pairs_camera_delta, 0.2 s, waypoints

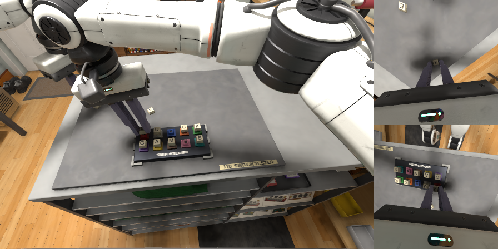R -117 9 436, 18 60 78, -98 19 8, 17. L -293 -77 529, 0 62 78, -47 69 -55, 26. Base. Head 0 52. Camera 412, 0 -62 -79

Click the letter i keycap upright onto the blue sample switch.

R: position x=+0 y=+4 z=+7 rotation rx=+0.0 ry=+0.1 rz=+0.1 grip=-17 | L: position x=+0 y=+6 z=+7 | base forward=+0 left=+0 turn_left=+0.0
